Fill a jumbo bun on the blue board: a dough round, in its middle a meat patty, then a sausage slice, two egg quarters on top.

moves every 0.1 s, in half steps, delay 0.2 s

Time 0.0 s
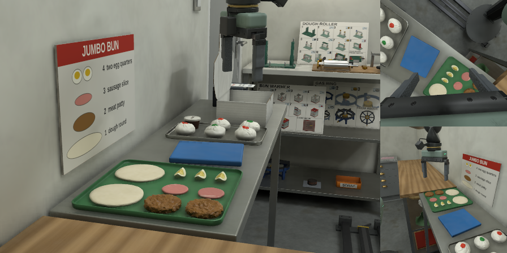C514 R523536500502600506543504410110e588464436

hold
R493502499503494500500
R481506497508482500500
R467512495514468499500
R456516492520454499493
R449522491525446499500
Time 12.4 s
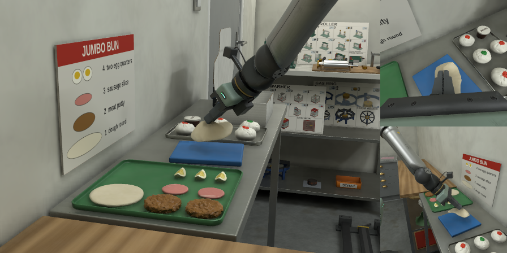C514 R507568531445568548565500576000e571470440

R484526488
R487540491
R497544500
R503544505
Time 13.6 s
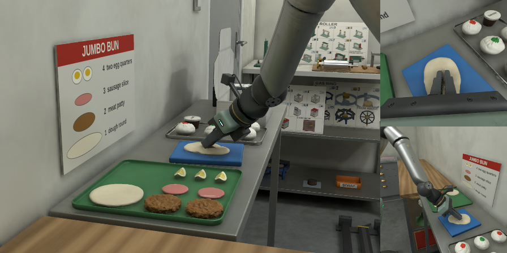C514 R506583531444568548565500576005e557479442

hold
hold
hold
R498482493
R495462485
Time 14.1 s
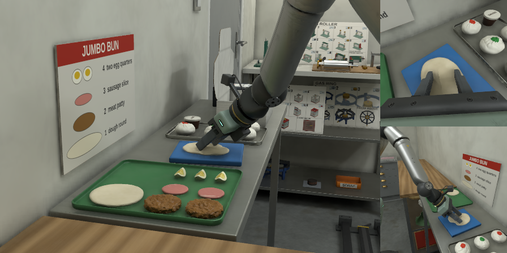C514 R506584531445568548565500576046e557479442

R488456457499502499500
R479464427499506499500
R477476406499508499500
R473488398499508499507
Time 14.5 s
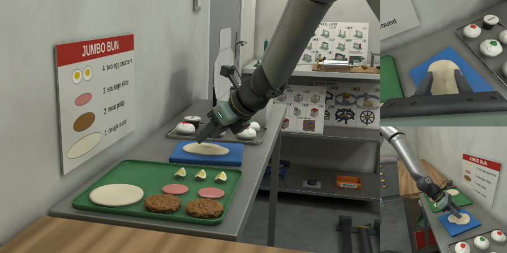C514 R505577527445568548566500575047e563474438

R472498394499508499500
R472502394499506499513
R472504394499506499500
R472504394499508499507
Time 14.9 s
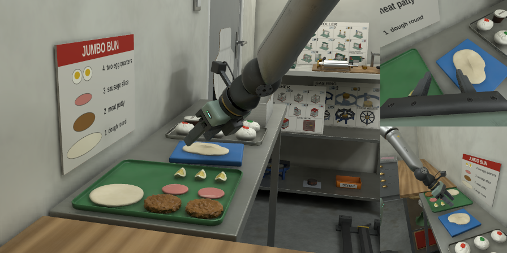C514 R499574505448569550570500571054e567470422

R470506393499508499500
R472508394499508499507
R472508394499508499500
R470510395499506499500
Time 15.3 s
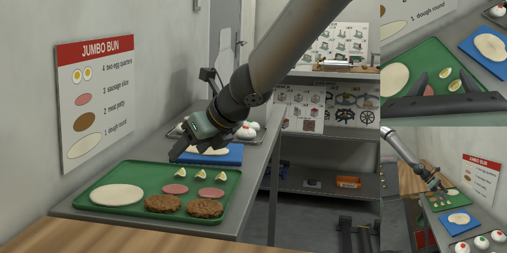C514 R494574485451570552573500568068e567473401

R472510400499506499500
R475510408500506497500
R482508430499506499500
R488506457
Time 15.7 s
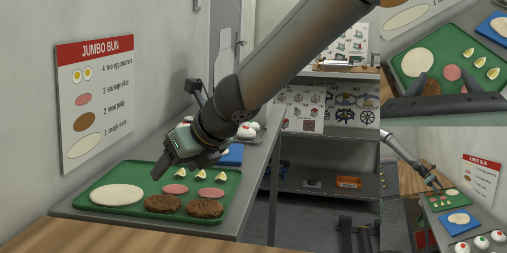C514 R488576462455571554577500564075e569478383

R493502481
hold
hold
hold
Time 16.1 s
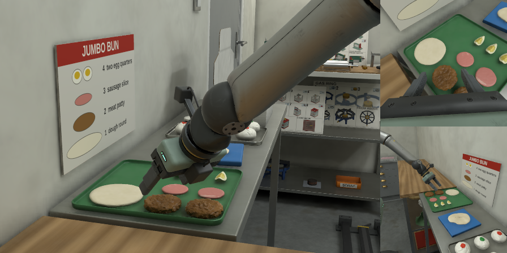C514 R484578448457572555579500561075e570481377

R496512507500502500500
R494524513500504500500
R494528513501506499500
R498528509
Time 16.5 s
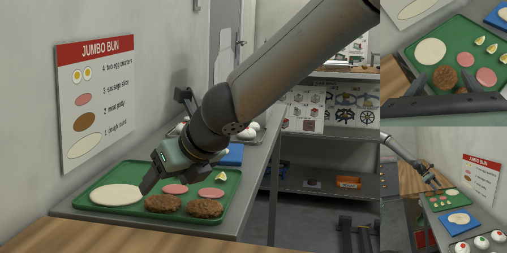C514 R484578448457572555579500561075e569481377

R497524503
R499518501
R499512501
R500508500500500500480
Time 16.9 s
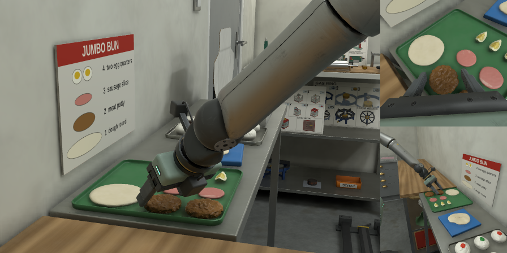C514 R483585451460572557581499558075e564486375

R500504500
R500502500
R500502500500500500497
hold
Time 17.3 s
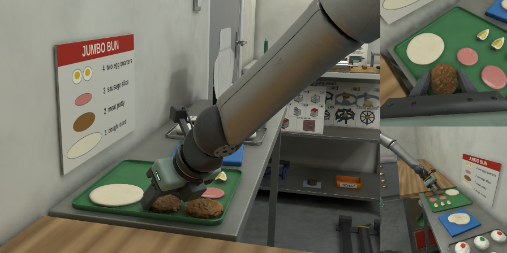C514 R483587451460572557581500558056e562487375

hold
hold
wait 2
R500484503
R503466508
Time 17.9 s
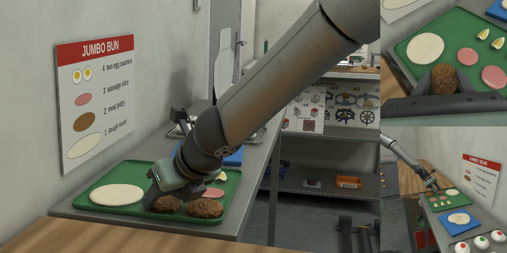C514 R483587451460572557581500558054e562487375

R512454532500498500500
R521452557
R530462581499496501500
R535474596501496501500
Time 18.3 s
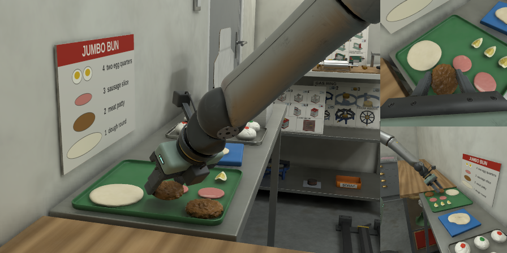C514 R485579455459572556581500559053e566482379

R537484603501496501500
R538490601501496501500
R539492603501496501500
R538494601501496501500
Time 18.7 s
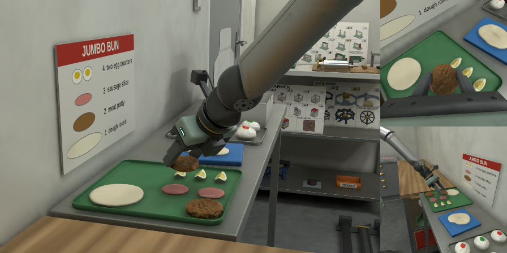C514 R492574476457571555579500562053e567475393

R537498603500496500500
R537500603500496500500e508486596
R538498599501494501500e512490591
R536500589e511494580
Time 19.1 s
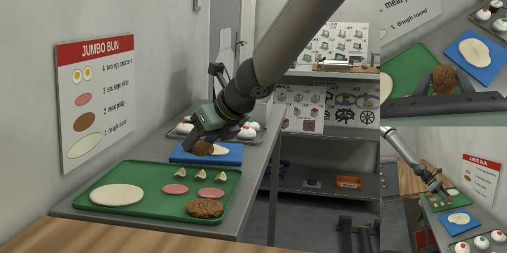C514 R501573499455571554577500564053e567471411

R526502567501498501500e507498560
R515500540e505500537
R508500518e502500515
Re500502506
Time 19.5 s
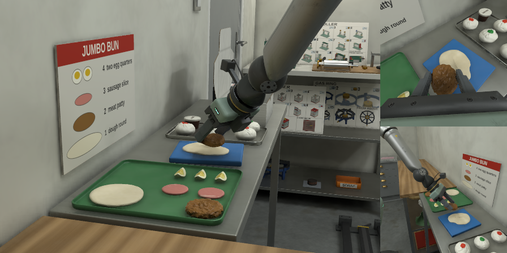C514 R507574515453570554575500566053e569470428

hold
hold
R496500523
R492504544
R491514551
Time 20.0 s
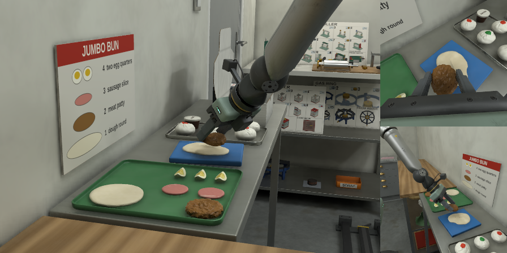C514 R508574517453570554575500566053e569470430

R491522546
R493528534
R497530519
R497522506
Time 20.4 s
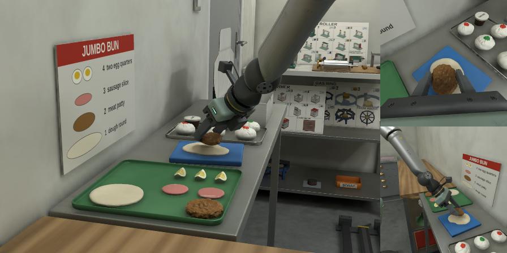C514 R506576527453570554575500566053e566473439

R500514503500500500527
hold
hold
hold
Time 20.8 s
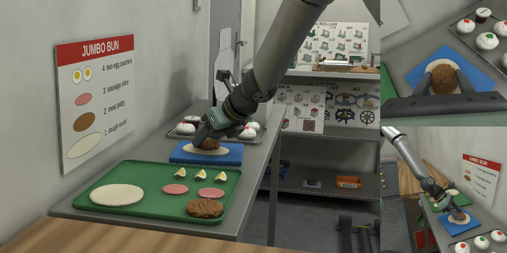C514 R505581530453570554575500566055e560476441

hold
hold
R500480497500498500500
R498460487500496500500
R492454458500490500500
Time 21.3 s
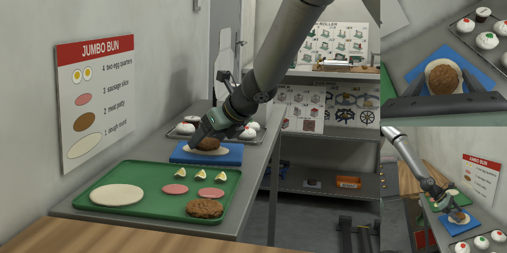C514 R505581530453570553575500566080e560476441

R480464426499482499496
R475480405499478499500
R475496394499476499493
R471506388499476499500
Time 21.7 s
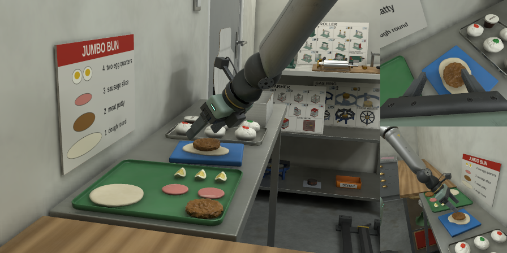C514 R502572518448570548568500573076e571470438

R473510390499476499493
R473514390499476499500
R474516391499478499497
R476516395499478499500
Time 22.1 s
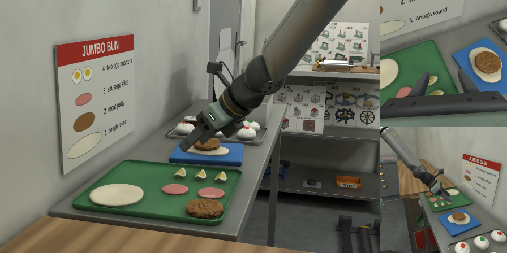C514 R497573497441571539555500583062e575467429

R478516405499478499500
R483514429500484500500
R489508455500490500500
R495504479
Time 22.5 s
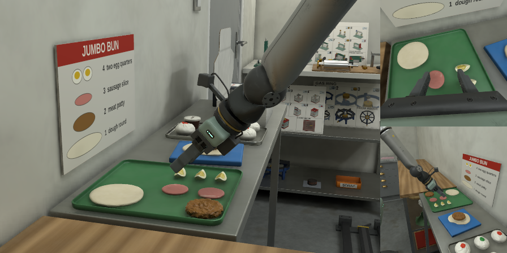C514 R492577474437572528541500591059e576466421

hold
hold
hold
R492512503501500501500
R485526505502500504500
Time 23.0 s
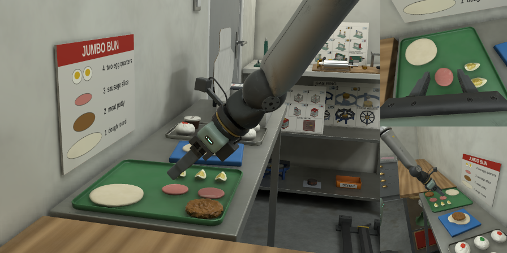C514 R490578468435572525537500593059e576466419

R485532502
R492528503
R495526503501500501500
R497522500
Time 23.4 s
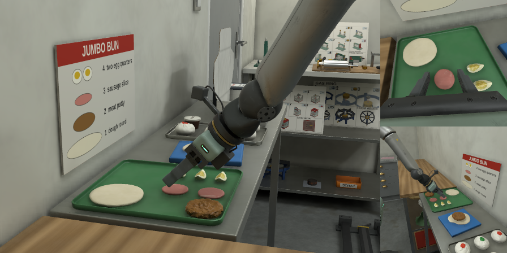C514 R488582469434571526537500593059e569470417

R500514500
R500508500
R500504500
hold
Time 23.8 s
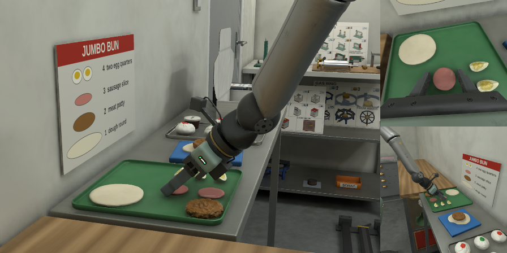C514 R487587469434570526536500593059e563473415

hold
R500502500498500496462
R500502500498500493500
hold
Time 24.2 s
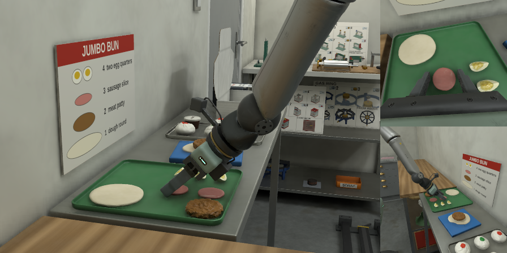C514 R487587469434570526536500593059e563473415

hold
R500500500500500500497
hold
hold
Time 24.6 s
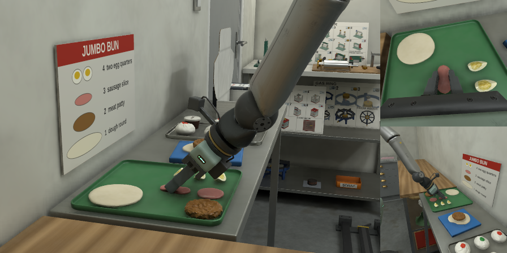C514 R487587469435572526537500593020e564472416

R499486501
R500468506500502500500
R510450519500506500500
R516442539500510500500
